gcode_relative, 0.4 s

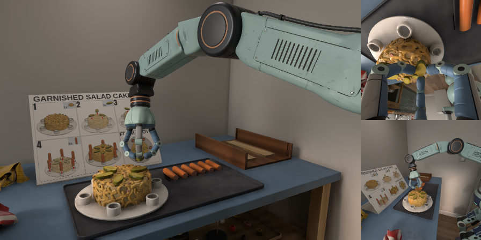R 573 159 100, -31 15 -94, -80 -58 17, 22, tips 0 -20 132, 18 10 132, -15 8 131. Base. Camera -111 423 352, 85 -49 -19, -50 -87 1

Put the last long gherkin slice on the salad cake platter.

G91 G1 X8.6 Y35.1 Z-2.6 A0.2 B-0.2 C-0.6 S19.0
